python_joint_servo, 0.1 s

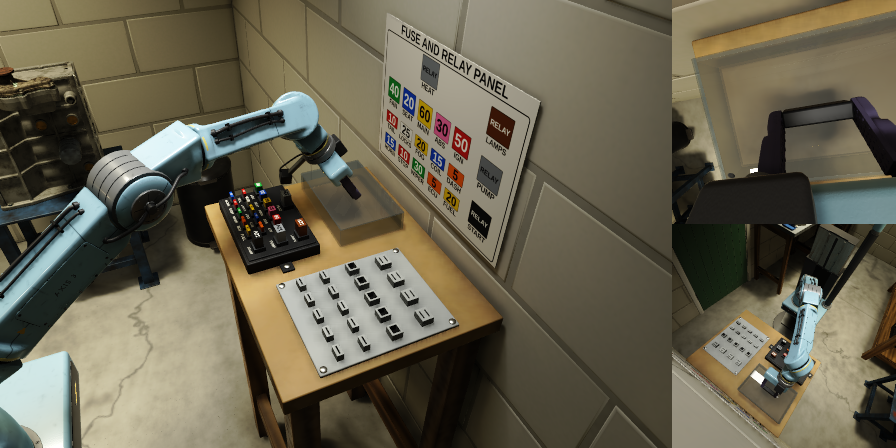R joints -19 54 7 43 -37 64 11, 791 248 913, 53 1 -85, 2 -100 0, 55. Torso joints 354. Base. Camera 425 -567 1509, 31 71 -63, 92 -40 0
arm.servo_j([-0.332, 0.937, 0.118, 0.752, -0.653, 1.116, 0.187])
arm.gripper.move(0.055)
torso.move(0.354)
base.move(0.000, 0.000, 0.000)

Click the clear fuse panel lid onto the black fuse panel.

arm.servo_j([-0.334, 0.936, 0.117, 0.726, -0.655, 1.147, 0.166])
arm.gripper.move(0.046)
